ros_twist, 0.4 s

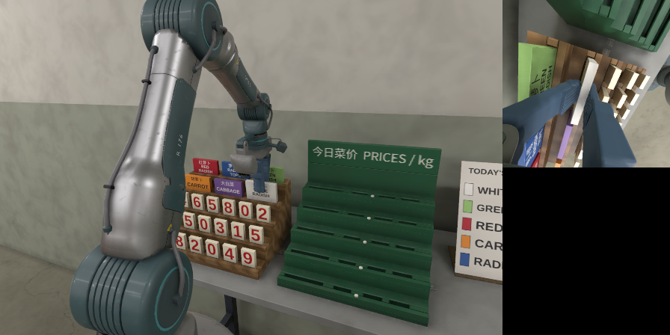R 595 59 191, 6 0 -100, -100 1 -6, 11. Base. Camera -222 -318 593, 84 42 -35, 42 -90 -6

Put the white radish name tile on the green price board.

twist: {linear: {x: 0.008, y: -0.072, z: 0.167}, angular: {x: 0.00, y: -0.05, z: 0.00}}
gripper: {position: 0.000}
cmd_vel: {linear: {x: 0.000, y: 0.000}, angular: {z: 0.000}}
